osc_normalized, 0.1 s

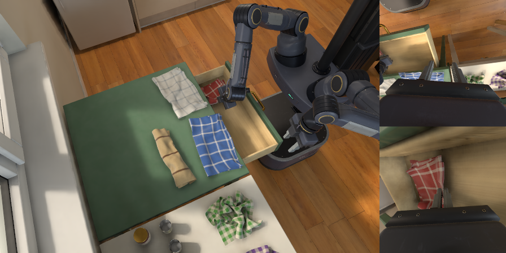R 479 -97 702, 0 -50 -87, 0 87 -50, 4. L 431 323 945, 19 -5 -98, 27 96 1, 46. Base. Camera 920 570 1867, -17 -45 -88, -91 41 -3

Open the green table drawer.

[0.001, 0.013, -0.004, 0.000, 0.000, 0.000, 0.90, 0.000, 0.000, 0.000, 0.000, 0.000, 0.000, 0.17, 0.000, 0.000, 0.000]
